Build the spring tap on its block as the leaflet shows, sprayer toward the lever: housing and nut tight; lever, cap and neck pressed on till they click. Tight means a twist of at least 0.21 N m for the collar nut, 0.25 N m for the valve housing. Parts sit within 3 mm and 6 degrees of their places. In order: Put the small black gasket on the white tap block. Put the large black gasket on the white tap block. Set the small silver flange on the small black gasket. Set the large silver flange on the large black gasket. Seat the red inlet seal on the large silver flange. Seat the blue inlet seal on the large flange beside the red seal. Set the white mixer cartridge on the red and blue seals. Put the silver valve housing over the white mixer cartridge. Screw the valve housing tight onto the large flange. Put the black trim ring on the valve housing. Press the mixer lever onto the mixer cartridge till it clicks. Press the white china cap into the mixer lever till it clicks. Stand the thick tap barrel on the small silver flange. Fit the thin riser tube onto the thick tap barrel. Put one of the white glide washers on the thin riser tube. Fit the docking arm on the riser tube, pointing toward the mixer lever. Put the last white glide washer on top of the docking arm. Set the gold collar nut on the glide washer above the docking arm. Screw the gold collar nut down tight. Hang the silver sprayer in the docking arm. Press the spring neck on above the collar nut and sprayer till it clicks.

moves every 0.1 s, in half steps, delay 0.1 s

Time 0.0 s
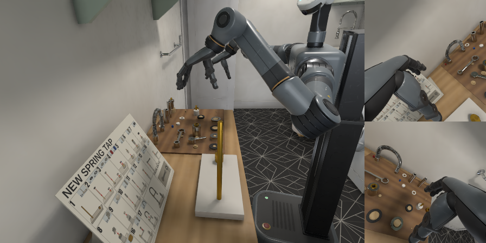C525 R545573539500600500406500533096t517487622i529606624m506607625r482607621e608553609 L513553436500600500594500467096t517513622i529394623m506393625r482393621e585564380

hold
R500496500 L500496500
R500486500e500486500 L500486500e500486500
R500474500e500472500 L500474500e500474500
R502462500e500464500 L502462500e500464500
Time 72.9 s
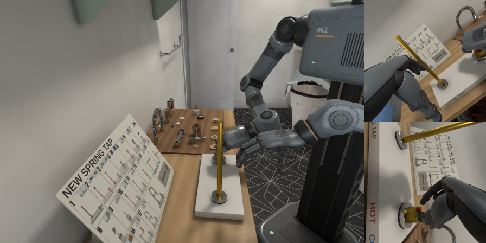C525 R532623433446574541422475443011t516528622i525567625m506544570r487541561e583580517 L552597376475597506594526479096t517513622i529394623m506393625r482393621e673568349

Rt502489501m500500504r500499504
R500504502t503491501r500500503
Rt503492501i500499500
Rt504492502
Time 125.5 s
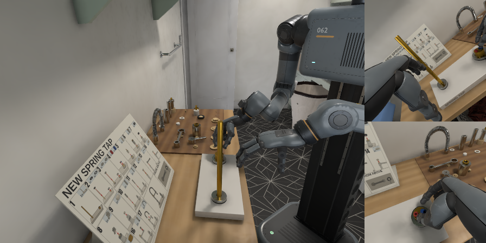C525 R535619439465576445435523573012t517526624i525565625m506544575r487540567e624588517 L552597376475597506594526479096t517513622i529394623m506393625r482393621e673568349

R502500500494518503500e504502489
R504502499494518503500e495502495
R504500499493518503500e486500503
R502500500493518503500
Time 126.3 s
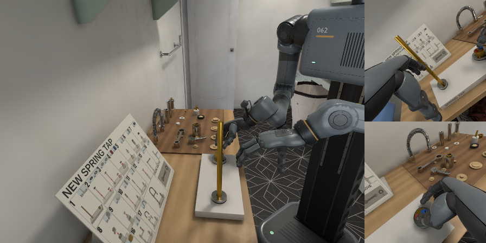C525 R536618439445567450456528586012t517526624i525565625m506544575r487540567e622588514 L552597376475597506594526479096t517513622i529394623m506393625r482393621e673568349

R504502499493526505500
R506502497491530508500
R504512497493524507500
R502520500497516505500e497502486
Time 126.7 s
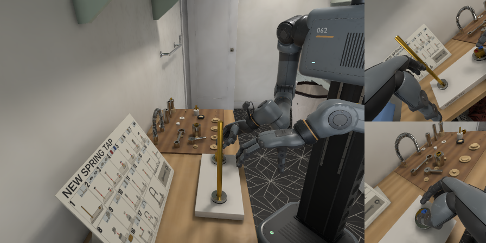C525 R536619439433561458472531591012t517526624i525565625m506544575r487540567e624589508 L552597376475597506594526479096t517513622i529394623m506393625r482393621e673568349

R500516500498508502500
hold
hold
hold
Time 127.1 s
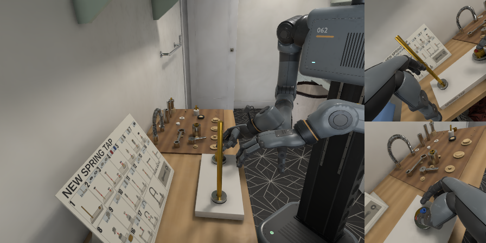C525 R536621439430560461477532592012t517526624i525565625m506544575r487540567e624590507 L551597376475597505594526479096t517513622i529394623m506393625r482393621e673568349

R502506500
R500514500500502498500
R500518500
R500516500498502498500
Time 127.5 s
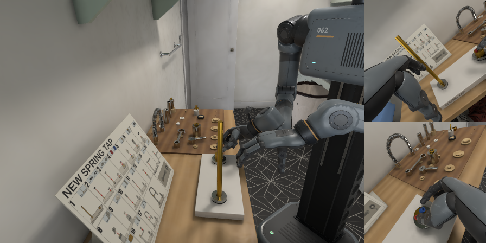C525 R536623439430560462478532592012t517526624i525565625m506544575r487540567e624590507 L552597376475597506594526479096t517513622i529394623m506393625r482393621e673568349

R500510500
hold
hold
Rt500503500i500497500
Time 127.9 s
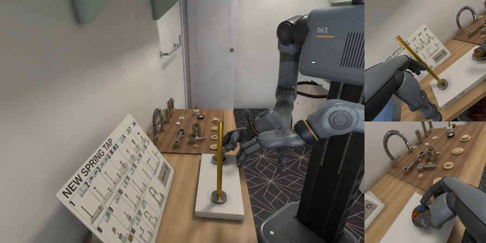C525 R536625439430560462478533592012t517526624i525565625m506544575r487540567e624590506 L552597376475597506594526479096t517513622i529394623m506393625r482393621e673568349

Rt500506500i500495500
hold
Rt499500500i499495500
Ri499495500
Ri499495500
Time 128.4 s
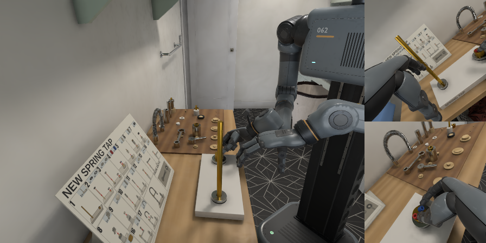C525 R536625439430560462478533592006t517530624i525560625m506544575r487540567e624590506 L552597376475597506594526479096t517513622i529394623m506393625r482393621e673568349

Ri499494500
Rt500505499i500497499m500500499r500500499
Rt500506499i500497498m500500497r500500497
Rt500509499i499495498
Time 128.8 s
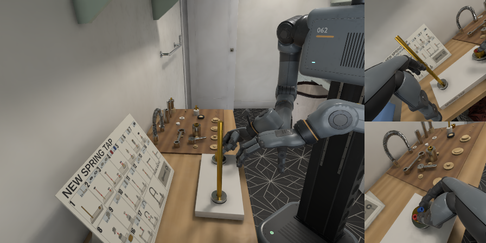C525 R536625439430560462478533592004t517530624i524556625m506544575r487540567e624590507 L552597376475597506594526479096t517513622i529394623m506393625r482393621e673568349

Rm500500497r500500497
Rt500506499m500500497r500500497
Rm500500497
Rt500506498i499494497m500500497r500500497
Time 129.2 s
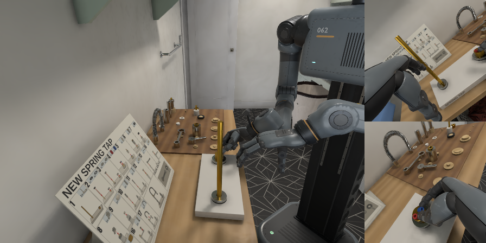C525 R536625439430560462478533592002t517532624i524556625m506544571r487540563e624590507 L552597376475597506594526479096t517513622i529394623m506393625r482393621e673568349

Rt500507498m500500497r500501498
Rt500509498i499492497m500500497r500501498
Rr500501498
Rm500501498r500501498
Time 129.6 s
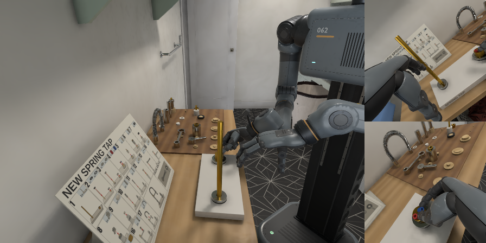C525 R536625439430560462478533592002t517532624i524555625m506544567r487541560e624590507 L552597376475597506594526479096t517513622i529394623m506393625r482393621e673568349

Ri499493498
hold
hold
R500488500502498500500
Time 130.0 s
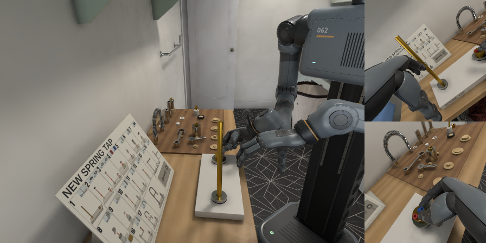C525 R536625439430560462478533592002t517532624i524555625m506545566r487542558e624590507 L552597376475597506594526479096t517513622i529394623m506393625r482393621e673568349

R500476500502496500500
R498476500505490495500t502506499i499494498
R498486500508484490500t503504499i500495498m500499501r500500501
R496492501508482490500m500499502
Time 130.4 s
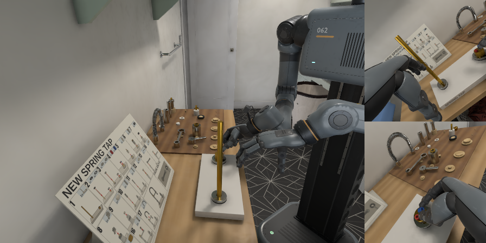C525 R536621439434563460474531591000t515533624i524555625m506545566r487542558e624590508 L552597376475597506594526479096t517513622i529394623m506393625r482393621e673568349

R496496501508484490500r500499502
R496498501509486492500m500500502
R496498501509486492500
R496498501508484490500
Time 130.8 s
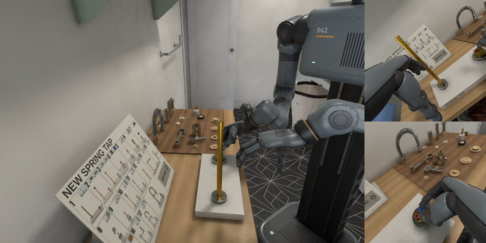C525 R536620439444570457465527590001t517532624i524555625m506544568r487541560e622589510 L552597376475597506594526479096t517513622i529394623m506393625r482393621e673568349

R496498501511484492500e481500510
R496498501511486492500
R496498501510484490500
R496496501514480489500
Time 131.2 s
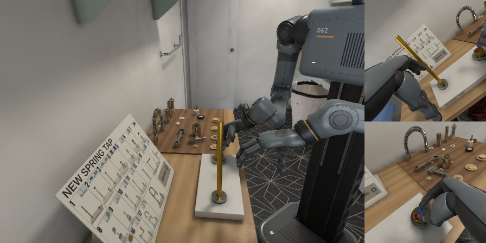C525 R535620439454577456456523587001t517532624i524555625m506544568r487541560e618589511 L552597376475597506594526479096t517513622i529394623m506393625r482393621e673568349

R494496499518474488500
R494496499522472486500
R494496499522472486500
R491496498522472488500e462496505
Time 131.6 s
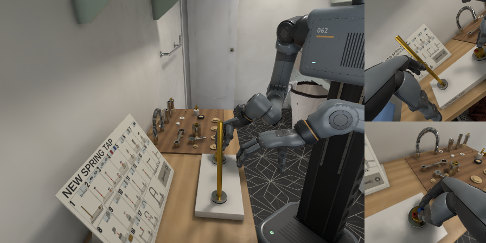C525 R535620439470587461441516580001t517532624i524555625m506544568r487541560e612589512 L552597376475597506594526479096t517513622i529394623m506393625r482393621e673568349

R494496499524474489500e460494504
R494498499524474489500
R493498497523474492500
R495498497525474493500
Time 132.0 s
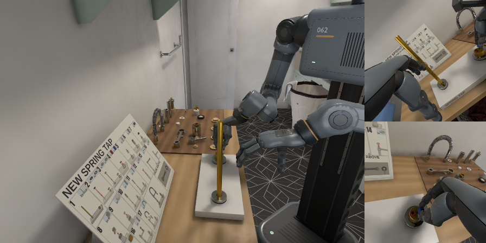C525 R533620439485595473427508568001t517532624i524555625m506544568r487541560e604588512 L552597376475597506594526479096t517513622i529394623m506393625r482393621e673568349

R495498497525476493500
R495496497525476493500
R495498497526476495500
R498500498524478497500
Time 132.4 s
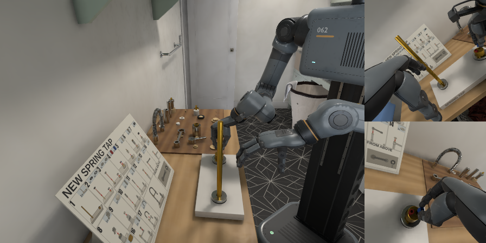C525 R533619439493599490415500553001t517532624i524555625m506544568r487541560e597587511 L552597376475597506594526479096t517513622i529394623m506393625r482393621e673568349

R497500496522480498500
R498506498518484499500
R498514500510490500500
R500510500504496499500
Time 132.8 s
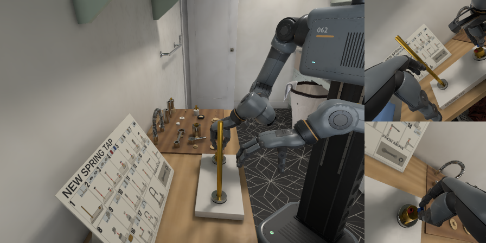C525 R532621439495600505409493540001t517532624i524555625m506544568r487541560e593586511 L552597376475597506594526479096t517513622i529394623m506393625r482393621e673568349

hold
hold
R500500498500500498500
R501502496501500496500
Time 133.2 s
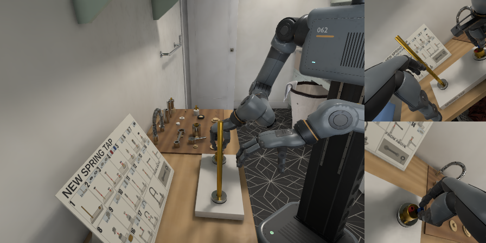C525 R532622439495600506408493539001t517532624i524555625m506544568r487541560e593586510 L552597376475597506594526479096t517513622i529394623m506393625r482393621e673568349

R501502496503500493500
R501502496503500493500
hold
R500500500502500500500
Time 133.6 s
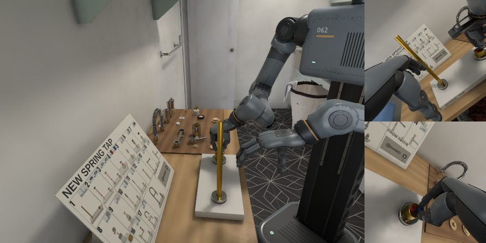C525 R533622438499600508408496539001t517532624i524555625m506544568r487541560e592586508 L552597376475597506594526479096t517513622i529394623m506393625r482393621e673568349

hold
hold
hold
R500502500
R500504500e494498503
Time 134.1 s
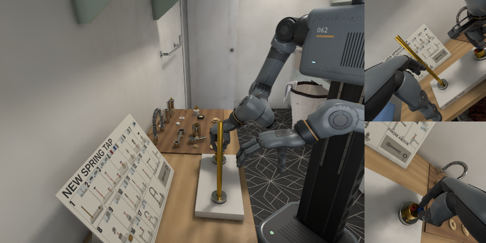C525 R533622439499600508408496539001t517532624i524555625m506544568r487541560e592586508 L552597376475597506594526479096t517513622i529394623m506393625r482393621e673568349

R500506500500500498500
R500504500
hold
hold
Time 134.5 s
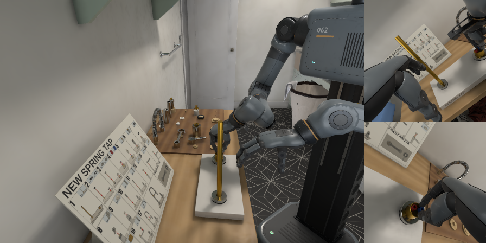C525 R533623438500600508408497539001t517533624i524555625m506544568r487541560e591586508 L552597376475597506594526479096t517513622i529394623m506393625r482393621e673568349

Rt501503499i500497499
Rt500499500i500499500
Ri500501500
Rt500498500i500502500
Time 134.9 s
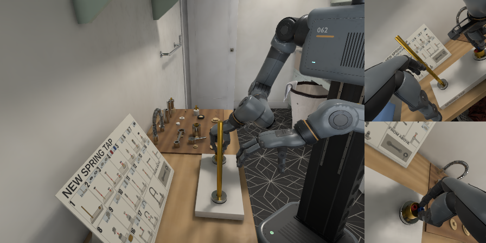C525 R533623438500600508408497539002t516532624i524556625m506544568r487541560e591586508 L552597376475597506594526479096t517513622i529394623m506393625r482393621e673568349

Rt500497500i500503500
Rt500496500i500503500
Rt500492500i501511500m500500502r500500502
Rt500495500i501513499m500500504r500499504
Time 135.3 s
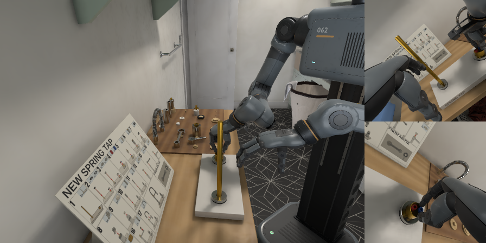C525 R533623438500600508408497539008t516528624i525559625m506544569r487541561e591586508 L552597376475597506594526479096t517513622i529394623m506393625r482393621e673568349

Rt500497500i501513499m500500505r500499505
Ri500503500m500500504
Ri500499501m500500503r500500503
Ri500497501
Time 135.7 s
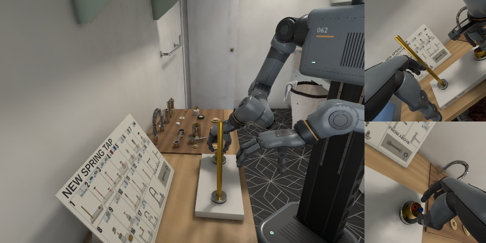C525 R533623439500600508408497539016t516525624i526570625m506544574r487540566e591586508 L552597376475597506594526479096t517513622i529394623m506393625r482393621e673568349

Ri500498500
hold
Ri500499500
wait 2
R503480506
R503460516500504500500t500498500i500503500
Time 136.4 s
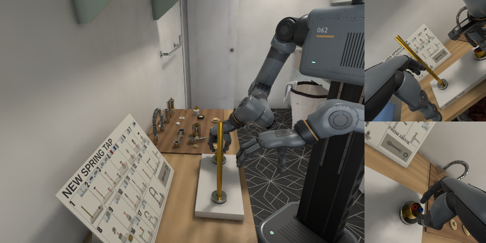C525 R533623439500600508408497539015t516525624i525567625m506544575r487540567e591586509 L552597376475597506594526479096t517513622i529394623m506393625r482393621e673568349

R500462545498512500500t501492500i501508500
R497472578496520503500t500489500i501511500
R496484596494524503500e530494559
R494492605494526503500t500495500e534490563
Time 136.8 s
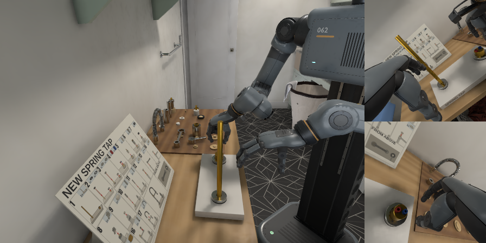C525 R532615451500600506413497549027t517517624i526576625m506544575r487540567e596585518 L552597376475597506594526479096t517513622i529394623m506393625r482393621e673568349

R494496605496526503500e539488556
R493496603496528503500e540488551
R493494601496528503500e542486547
R493494601497526505500e543484543
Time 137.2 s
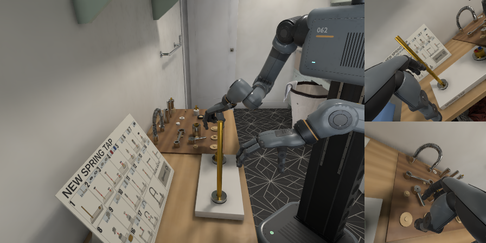C525 R531614474499600501425498567031t517514624i526579625m506544575r487540567e605582530 L552597376475597506594526479096t517513622i529394623m506393625r482393621e673568349

R494496605497526505500e542484541
R494496605497528505500e541484535
R493494603497528505500e540484529
R493494603497528505500e537484523
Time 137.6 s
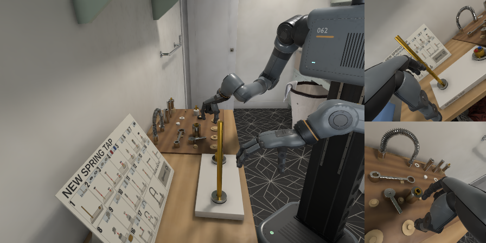C525 R529613497496600499441499581031t517514624i526579625m506544575r487540567e615578538 L552597376475597506594526479096t517513622i529394623m506393625r482393621e673568349

R493496603499528504500e535486522
R495496603499526504500e530488517
R493496603497526507500e527488513
R493496603499528506500e522490510
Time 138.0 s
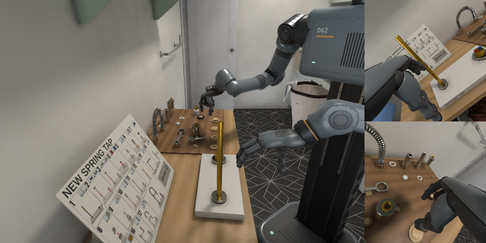C525 R527613521492600497459500591031t517514624i526579625m506544575r487540567e622575542 L552597376475597506594526479096t517513622i529394623m506393625r482393621e673568349

R493498603499528506500e516492507
R493504603499528504500e511494506
R493512601499528504500e505496505
R493518601499528506500e501498504
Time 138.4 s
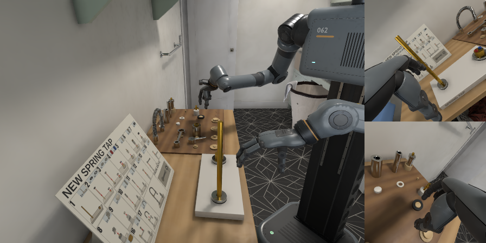C525 R526613544488599497480500598031t517514624i526579625m506544575r487540567e624574543 L552597376475597506594526479096t517513622i529394623m506393625r482393621e673568349

R494526597499526506500e496500501
R495530589501524504500e490500500
R496528572501520504500e488502500
R495520550501514504500e490502500
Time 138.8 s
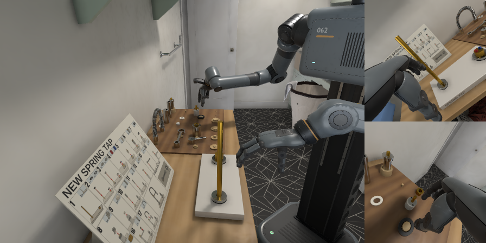C525 R524620565485599499499501600031t517514624i526579625m506544575r487540567e622574543 L552597376475597506594526479096t517513622i529394623m506393625r482393621e673568349

R499510525500508502500
hold
hold
hold
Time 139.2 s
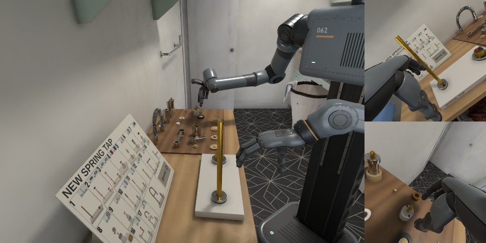C525 R524622569484599500504501600031t517514624i526579625m506544575r487540567e622574543 L552597376475597506594526479096t517513622i529394623m506393625r482393621e673568349

R492516500
R484534501
R480544500
R477548498
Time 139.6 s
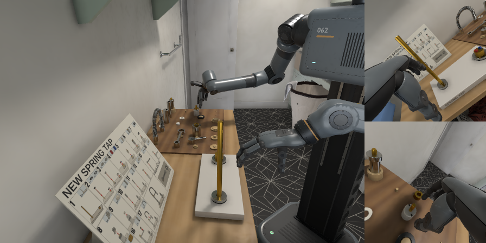C525 R522626569484599500504501600031t517514624i526579625m506544575r487540567e619576542 L552597376475597506594526479096t517513622i529394623m506393625r482393621e673568349

R482542499
R488530500
R494516499
hold
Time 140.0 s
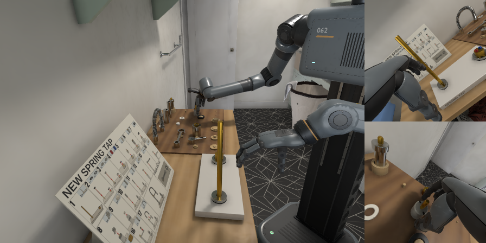C525 R518635569484599500504501600031t517514624i526579625m506544575r487540567e615577540 L552597376475597506594526479096t517513622i529394623m506393625r482393621e673568349

hold
Rt500505500i500497500
R500500500t500507500i500495500
Ri500495500
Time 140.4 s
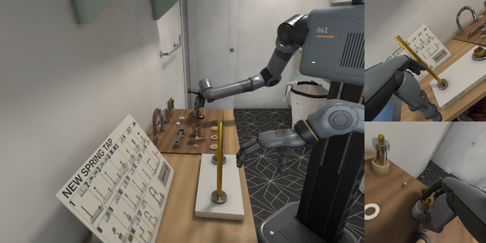C525 R518635569484599500504500600027t517517624i526576625m506544575r487540567e615577540 L552597376475597506594526479096t517513622i529394623m506393625r482393621e673568349

Rt500505500i500494500
Rt500504500i499494500
Rt500504500i500494500
Rt500504500i500494500
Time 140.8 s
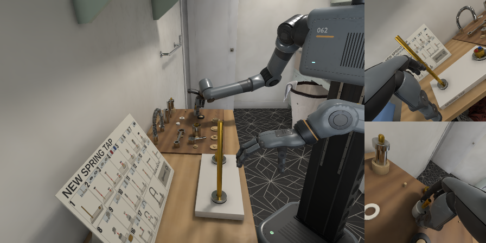C525 R518635569484599500504501600019t517522624i526570625m506544575r487540567e615577540 L552597376475597506594526479096t517513622i529394623m506393625r482393621e673568349

Rt500503499i499496499
Rt501509498i499491497m500500498r500500498
Rt502515496i499485495m500500497r500500497
Rt502516496
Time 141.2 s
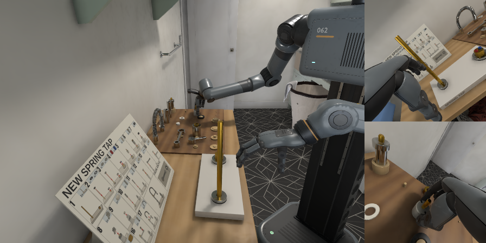C525 R518635569484599500504501600017t516523624i525568625m506544573r487540565e615577540 L552597376475597506594526479096t517513622i529394623m506393625r482393621e673568349

Rt502517496i499485496m500500497r500500497
Rm500500497r500500497
Rt503516497m500500497
Rm500500497r500500497
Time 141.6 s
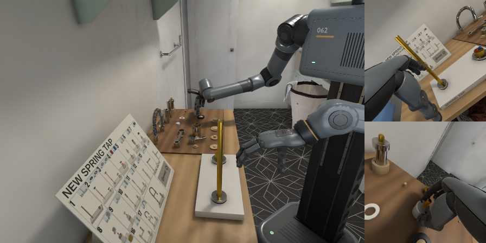C525 R518635569484599500504501600016t515524623i525568625m506544569r487540561e615577540 L552597376475597506594526479096t517513622i529394623m506393625r482393621e673568349

hold
Rm500500497r500500497
hold
hold
R497480494500496500500t504515496i499484495m500500497r500501498e502492510
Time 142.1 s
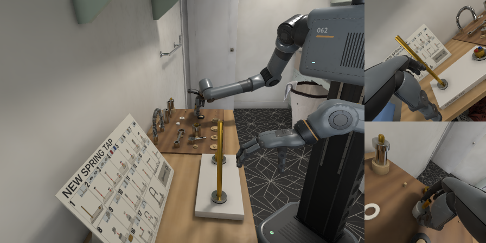C525 R518635569484599500504501600016t515524624i525568625m506544566r487540558e615577540 L552597376475597506594526479096t517513622i529394623m506393625r482393621e673568349

R495458487500492500500e505490513
R488446468502482500500e507490513
R480444449500472500500m500501499r500502499e505490515
R474440440500466500500e503488516
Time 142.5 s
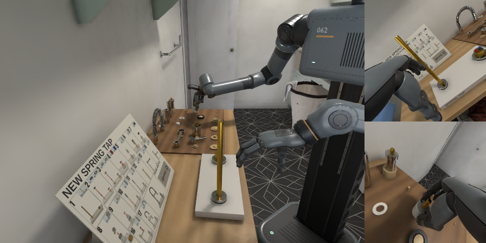C525 R515624562483599498490500600017t516523623i525568625m506544563r487542557e616575543 L552597376475597506594526479096t517513622i529394623m506393625r482393621e673568349

R474440438500464500500e499486516
R477448435500462500500
R483456432500462502500
R493466432500464502500
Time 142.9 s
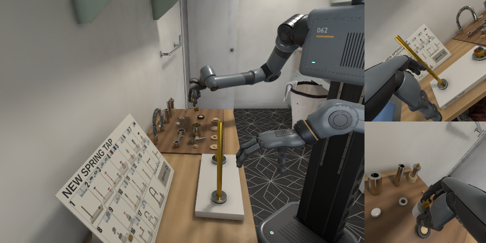C525 R510612548484598494463499593017t516523623i525568625m506545563r486543556e616572546 L552597376475597506594526479096t517513622i529394623m506393625r482393621e673568349

R501478431500464500500
R506492427500464498500e512488512
R511500429498464500500e514488511
R515504428498464500500e516490509
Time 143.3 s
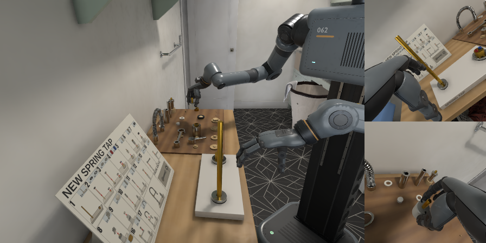C525 R511610532486598490439499579017t516523623i525568625m506545563r486543556e619570548 L552597376475597506594526479096t517513622i529394623m506393625r482393621e673568349

R516504426500464500500e512492508
R514502426500464500500e506492509
R514504426500464498500e502492508
R515504428500464498500e500490508
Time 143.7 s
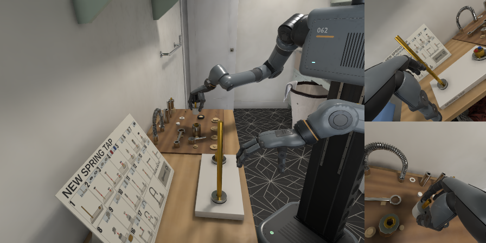C525 R515611515490599487419500559017t516523623i525568625m506545563r486543556e620568550 L552597376475597506594526479096t517513622i529394623m506393625r482393621e673568349

R515504428498464500500e498490509
R514504426498464500500
R514504426500464500500
R514504426500464500500
